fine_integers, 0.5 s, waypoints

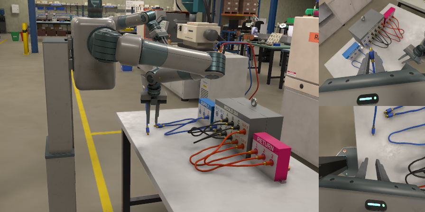R 347 83 990, 5 25 -97, 98 -19 0, 29. L 506 268 1301, 45 -39 -80, -66 -75 0, 17. Base. Camera -99 -1466 1544, 29 92 -28, 96 -29 3
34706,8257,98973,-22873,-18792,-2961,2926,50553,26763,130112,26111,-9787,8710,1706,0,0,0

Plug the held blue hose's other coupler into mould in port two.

34652,15113,94901,-22619,-18608,-3488,2926,50408,25645,124279,25233,-10333,9250,9,4,-4,-2
